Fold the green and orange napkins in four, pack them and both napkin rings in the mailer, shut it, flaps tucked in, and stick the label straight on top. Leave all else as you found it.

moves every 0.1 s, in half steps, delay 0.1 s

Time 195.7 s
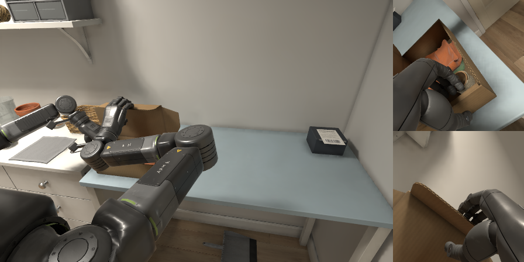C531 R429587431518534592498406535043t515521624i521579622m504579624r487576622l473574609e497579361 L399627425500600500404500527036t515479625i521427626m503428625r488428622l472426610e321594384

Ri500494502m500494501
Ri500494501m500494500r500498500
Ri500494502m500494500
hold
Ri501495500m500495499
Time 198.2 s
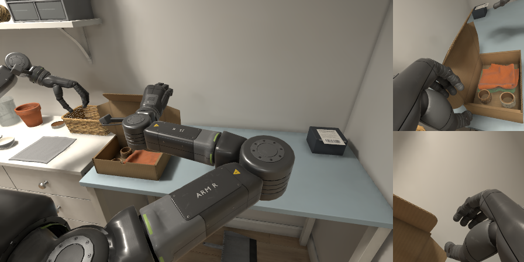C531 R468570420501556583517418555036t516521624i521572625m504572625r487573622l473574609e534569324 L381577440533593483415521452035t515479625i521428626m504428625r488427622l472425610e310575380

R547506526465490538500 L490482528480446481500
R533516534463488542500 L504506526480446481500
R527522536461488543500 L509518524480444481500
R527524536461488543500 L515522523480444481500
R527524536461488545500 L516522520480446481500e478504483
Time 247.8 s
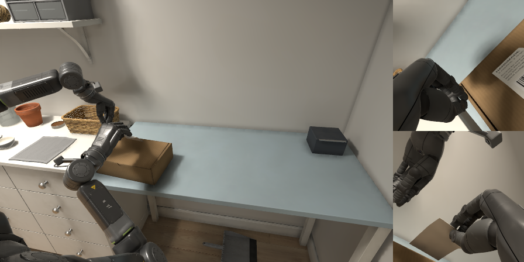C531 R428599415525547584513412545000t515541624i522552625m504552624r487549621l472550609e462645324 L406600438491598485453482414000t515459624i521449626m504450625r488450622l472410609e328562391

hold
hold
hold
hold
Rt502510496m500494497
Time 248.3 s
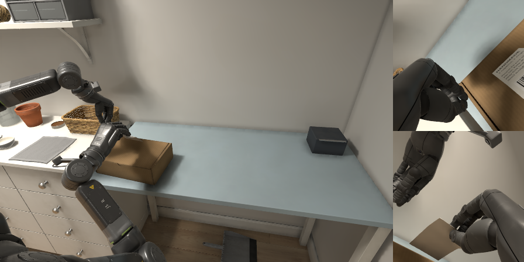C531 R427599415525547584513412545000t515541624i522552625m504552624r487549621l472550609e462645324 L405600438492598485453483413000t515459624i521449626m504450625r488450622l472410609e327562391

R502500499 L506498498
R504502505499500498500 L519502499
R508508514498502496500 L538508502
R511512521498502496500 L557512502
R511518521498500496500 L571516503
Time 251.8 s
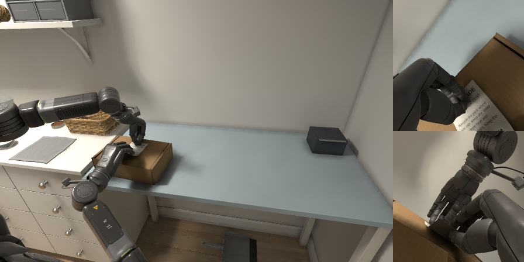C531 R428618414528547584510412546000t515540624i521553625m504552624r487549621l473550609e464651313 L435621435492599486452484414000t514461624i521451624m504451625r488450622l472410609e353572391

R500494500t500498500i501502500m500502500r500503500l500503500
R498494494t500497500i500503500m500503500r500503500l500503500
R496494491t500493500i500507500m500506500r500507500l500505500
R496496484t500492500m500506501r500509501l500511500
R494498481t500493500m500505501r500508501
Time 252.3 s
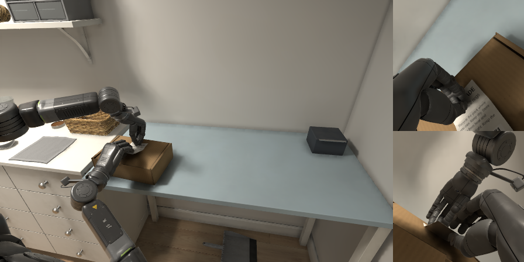C531 R427617413528547584510412546010t516533624i522559625m504558624r487557621l473556609e464651313 L435621435492599485452483414000t514461624i521453624m504452624r488450622l472410609e353572391

R492498475t499495500r500505501l500507500 Li500497501
R490496472l500503500e502502490
R490496470i499501500m500501500 Lt502493498i500497501
R490494470t499500500 Lt502487496i500500501m500499500
R493496477t499501499 Lt503484495i500502500m500501500
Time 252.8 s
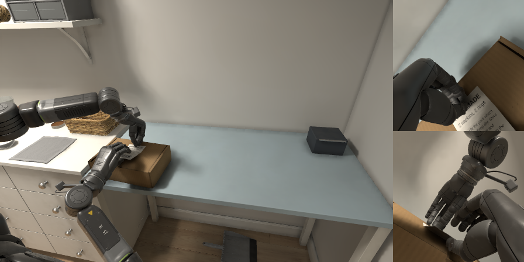C531 R426617408528547584510412546018t515528625i521561625m504561625r487562622l473564609e464652310 L435622434492599485452483414000t513462624i521455623m504453624r488450622l472410609e353572391

Rt499502499 Lm500501500
Rt500503499 Li500502499
L500510500t503485495
Rt500502500 Li499503499
Rt500502500
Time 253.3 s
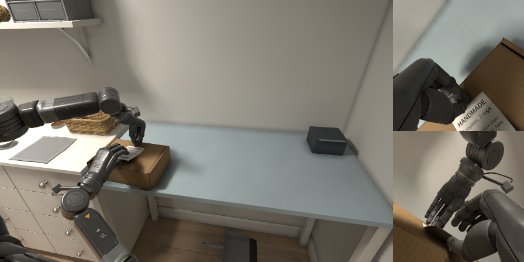C531 R425617406528547584510412546016t515531624i521562625m504561625r487562622l473564609e464653309 L435621434492599485452483414000t513461624i521455624m504453624r488450622l472410609e353572391

Rt500502501
R500500500 Lt504485495
Lt503493498i500498500m500499500
Lt503496499i501496501m500498501
Lt502496499
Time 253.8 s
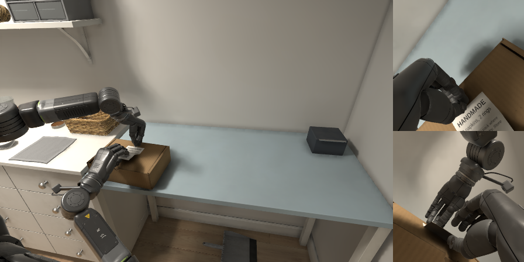C531 R425617406528547584510412546014t515532625i521562625m504561625r487562622l473564609e464653309 L435621434492599485452483414000t512461624i520454624m504452624r488450622l472410609e353572391

Rt501500500
Rt501499500 L499506498t502496499
L499498498
L498490494i501496502
L495482487500498500500i501497501
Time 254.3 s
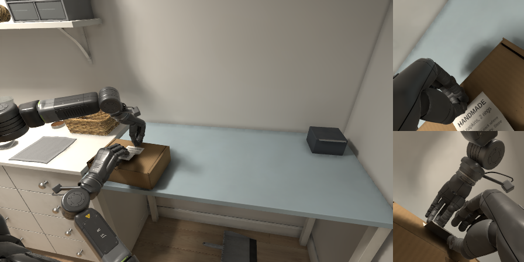C531 R425617406528547584510412546015t515532625i521562625m504561625r487562622l473564609e464653309 L435621435491598485452482414000t513461624i521452624m504451625r488450622l472410609e353572391

L493480477500496500500t501497499
L491490469500496500500
L493504473500496500500
Rt500500499 L493514483
L495518489t501497499e494502500
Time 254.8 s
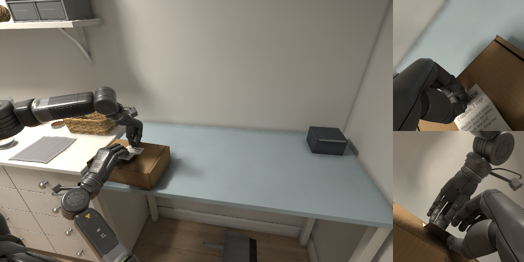C531 R425617406528547584510412546015t515531625i521562625m504561625r487562622l473564609e464653309 L433620429492598485455483412000t514460624i522450625m504450625r488450622l472410609e349570392

L497514493i499501499
L498512494500500500500i499501500
L498512494
hold
hold
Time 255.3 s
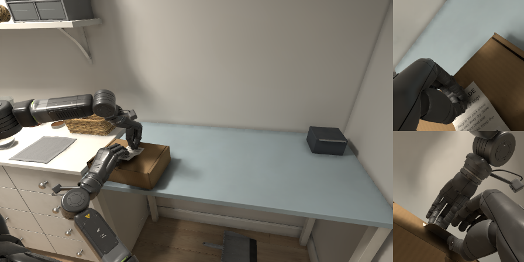C531 R425617406528547584510412546015t515531624i521562625m504561625r487562622l473564609e464653309 L433621428493599485455484412000t514460624i521451625m504450625r488450622l472410609e349570392

Rt500499501
hold
hold
hold
hold
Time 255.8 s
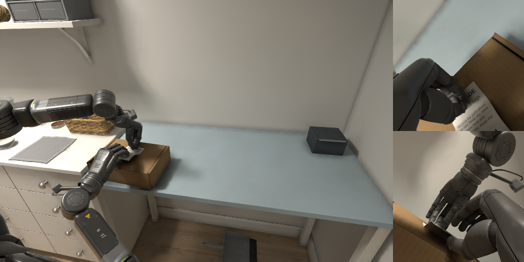C531 R425617406528547584510412546016t515530625i521562625m504561625r487562622l473564609e464653309 L433621428493599485455484412000t514460624i521451625m504450625r488450622l472410609e349570392

R498498496t500501500
R497498493 Lt501497499
R495498489
R497498486
R497498486t500501500
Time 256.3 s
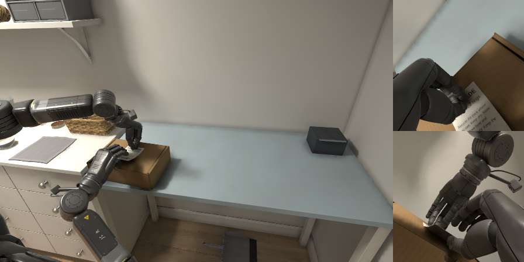C531 R425617405528547584510412546015t515531625i521562625m504561625r487562622l473564609e463653308 L433621428493599485455484412000t514461624i521451625m504451625r488450622l472410609e349570392

R497498488
R497498488 Li501499500
R497500488
R496500491
R498498494
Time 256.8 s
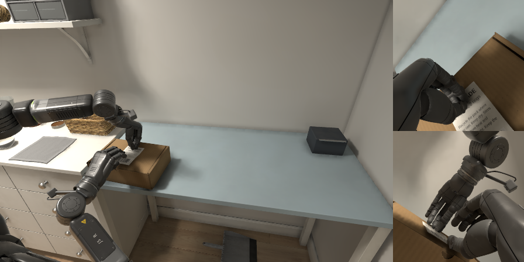C531 R424617402528547584510412546014t515532625i521562625m504561625r487562622l473564609e463654307 L433621428493599485455484412000t514460624i522451624m504451625r488450622l472410609e349570392

hold
hold
R515494494t500497500i500502500m500503500r500503500l500503500 L497510486
R531488487497500499500t500492500i500508500m500508500r500509500l500508500 L493510479
R559478480492500501500t500487500i500512500m500513500r500511500l500511500e547490494 L492508471
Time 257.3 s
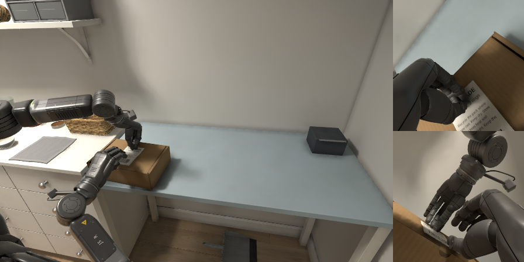C531 R426616401528547584510412546016t515531625i521562625m504563625r487563622l473565609e464654306 L432621427493599485455484412000t514460624i522451624m504451625r488450622l472410609e348570392

R580470480486500503500t500490500r500510500l500510500e563482496 L491508467
R596464482477502507500i500506500e570472506 L491508467
R595464484471500508500e564466515 L491508469
R559476491480500504500e542474513 L493508477
R520490496e514490507 Li499500500
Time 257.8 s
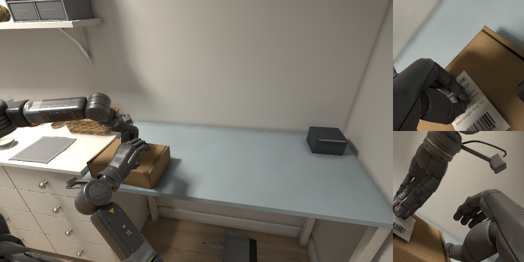C531 R448609396525562574514422561039t515520625i521574625m504575625r487575622l473577609e479648306 L431621421493599486455484412000t514460624i522450625m504450625r488450622l472410609e345569392

Li499501500
hold
hold
Lt501496500
R496498500
R495498498 Lt501496499
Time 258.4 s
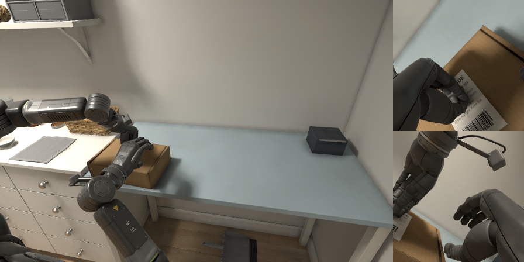C531 R448609396526563573514423562040t515520625i521574625m504575625r487575622l473577609e481647307 L431621420493599485455484412000t514460624i521450625m504450625r488450622l472410609e344569392

hold
hold
hold
R542484498484500504500 L493510483t501497499
R586470493469500509500 L489510472
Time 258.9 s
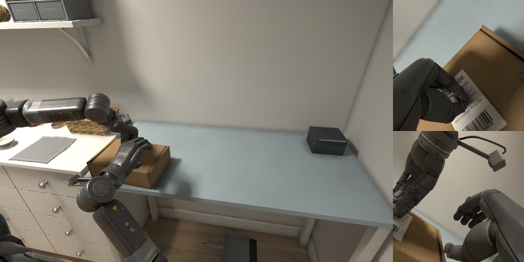C531 R451609396525567570515426565040t515519625i521574625m504575625r487575622l473577609e482646308 L430621419493599485455484412000t514460624i521450625m504450625r488450622l472410609e344569392

R602460490463500511500e570438527 L488510466
R593464490465500510500e564438523 L490510465
R570472493475500508500e546452518 L490510465
R545482494483500505500e528472510 L488510466
R520490496 L488510466
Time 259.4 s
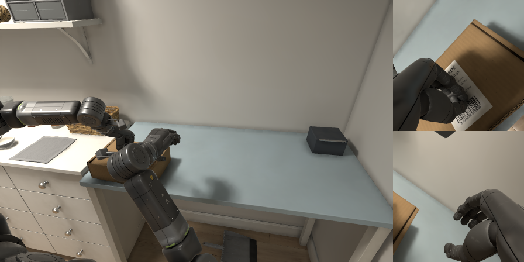C531 R471602393519583552520445581040t515519625i521574625m504575625r487575622l473577609e495634312 L429621412493599486455484412000t514460624i521451625m504450625r488450622l472410609e341569392

L488510466
R497498499 L490510465
R497498499500500500500 L490510465
L491510473
L493506483
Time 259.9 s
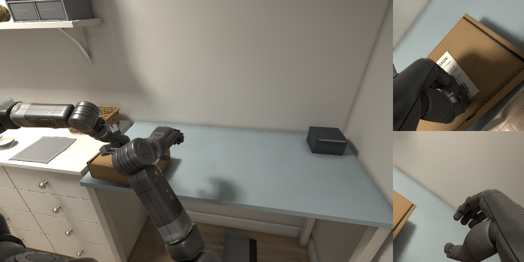C531 R473601393519585550520447583040t515519625i521574625m504575625r487575622l473577609e497632313 L427622405493599485455484412000t514460624i521451625m504450625r488450622l472410609e339569393

L494494492e497490499
L496478495
L499456498
L499446498
L497464497
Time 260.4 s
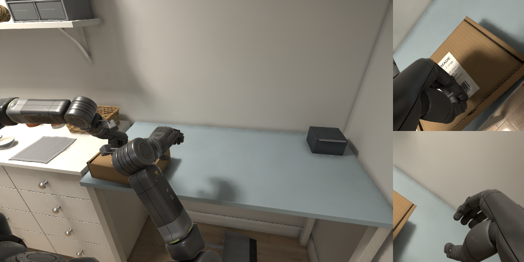C531 R473601393519585550520447583040t515519625i521574625m504575625r487575622l473577609e497632313 L426615403492599485455483412000t514460624i521450625m504450625r488450622l472410609e339564392

hold
L497498499
hold
hold
R499498498 L499498498
L492496501502500499500t501499500i500499500m500498500r500497500l500501500
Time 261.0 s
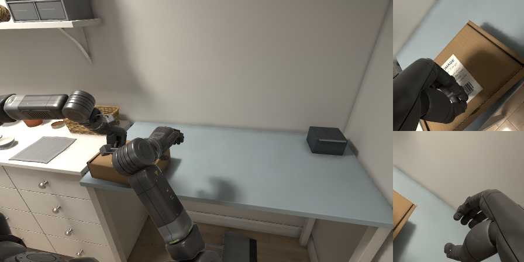C531 R473601393519585550520447583040t515519625i521574625m504575625r487575622l473577609e497632313 L426613403492598485455483412000t514460624i521450625m504450625r488450622l472410609e339563392

L477494507506498498500t501507501i500490502m499490501r500492500l499503501
L452490515511498495500t501517501i500483501m500482501r499481501l500508501
L427488523516496491500t501520500i500481500m500479500r500479500l500509500e422496493
L409484531520496490500i500484499r500486499e400500487
L400482535523494488500m500492499r500492499e389502479
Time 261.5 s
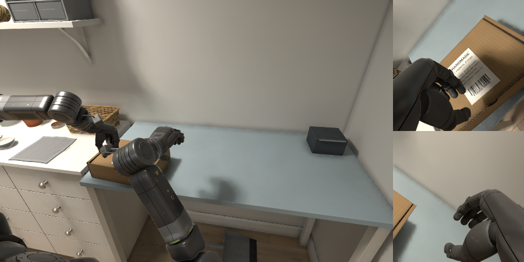C531 R473602393519585550520447583040t515519625i521574625m504575625r487575622l473577609e497632313 L413611409498600496457495410033t515478624i521430626m504429625r488428622l472420610e323563390

L398484536524494490500t500503500l500503500
L398482536524494490500r500498500
L402484534522494491500
L405484533522496491500
L420488526518496492500e423516454
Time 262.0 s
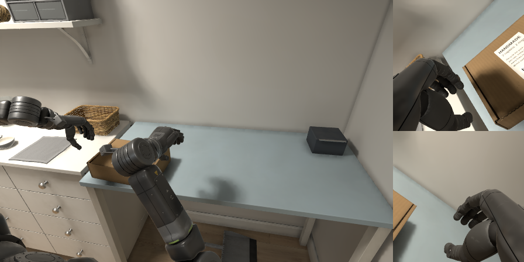C531 R473601393519585550520447583040t515519625i521574625m504575625r487575622l473577609e497632313 L389607418506599515462516409040t515481624i521426626m504426625r487425622l472423610e300566383

L443490519515496494500
L469492509
L488496503502500499500
hold
hold
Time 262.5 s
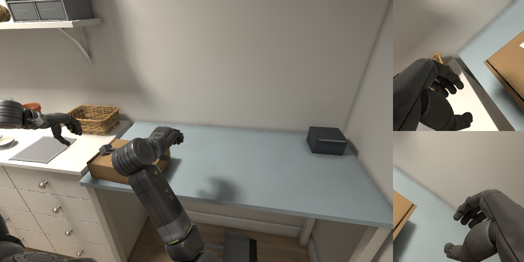C531 R473602393519585550520447583040t515519625i521574625m504575625r487575622l473577609e497632313 L379605423510597524464526410040t515481624i521426626m504426625r487425622l472423610e287569375

hold
hold
hold
hold
hold
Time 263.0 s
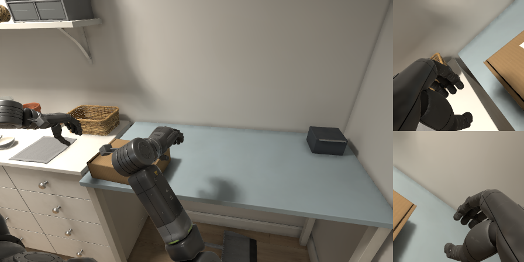C531 R473601393519585550520447583040t515519625i521574625m504575625r487575622l473577609e497632313 L379605422509597524464525410040t515481624i521426626m504426625r487425622l472423610e287569375

hold
hold
hold
hold
hold
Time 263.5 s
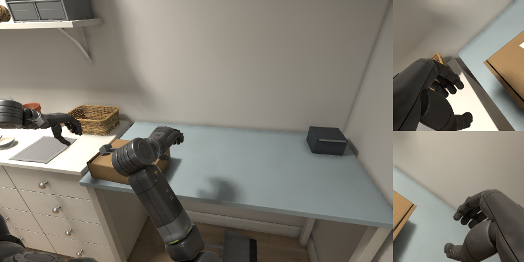C531 R473601393519585550520447583040t515519625i521574625m504575625r487575622l473577609e497632313 L379605422509597524464525410040t515481624i521426626m504426625r487425622l472423610e287569375

done
